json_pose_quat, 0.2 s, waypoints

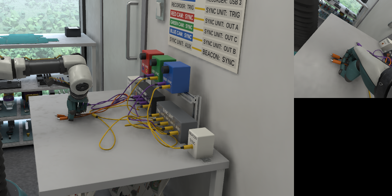R 362 -494 -6, -13 5 -99, 37 93 0, 0, tips 18 37 105, 20 52 106, 6 43 72, -10 40 64, -21 39 58. Base. Camera -37 -1670 494, 50 81 -31, 85 -52 3
{"arm": {"position": [0.362, -0.494, -0.006], "rotation": [0.069, -0.186, -0.980, -0.014], "gripper": 0.000, "thumb": [0.018, 0.037, 0.105], "index": [0.020, 0.052, 0.106], "middle": [0.006, 0.043, 0.072], "ring": [-0.010, 0.040, 0.064], "little": [-0.021, 0.039, 0.058]}, "base": [0.000, 0.000, 0.000]}

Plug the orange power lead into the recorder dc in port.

{"arm": {"position": [0.361, -0.494, -0.008], "rotation": [0.070, -0.186, -0.980, -0.012], "gripper": 0.001, "thumb": [0.019, 0.045, 0.101], "index": [0.021, 0.044, 0.102], "middle": [0.006, 0.043, 0.069], "ring": [-0.010, 0.040, 0.061], "little": [-0.020, 0.040, 0.055]}}
